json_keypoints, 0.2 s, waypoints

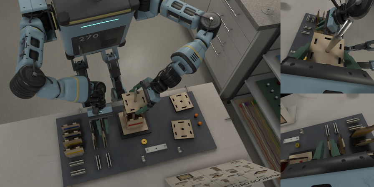R 496 -115 134, 68 -8 -73, -12 -99 0, 22. L 452 56 242, -9 -70 -71, -99 12 0, 104. Base. Camera 984 -207 1250, -47 25 -84, 38 92 7
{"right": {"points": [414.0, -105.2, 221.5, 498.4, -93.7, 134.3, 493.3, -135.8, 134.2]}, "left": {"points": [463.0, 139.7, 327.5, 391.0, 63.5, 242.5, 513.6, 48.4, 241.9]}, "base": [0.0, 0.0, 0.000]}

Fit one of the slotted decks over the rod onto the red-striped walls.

{"right": {"points": [414.1, -105.5, 221.7, 498.5, -93.9, 134.5, 493.5, -136.0, 134.4]}, "left": {"points": [462.9, 139.7, 295.7, 396.0, 62.8, 210.6, 508.7, 49.1, 210.1]}}
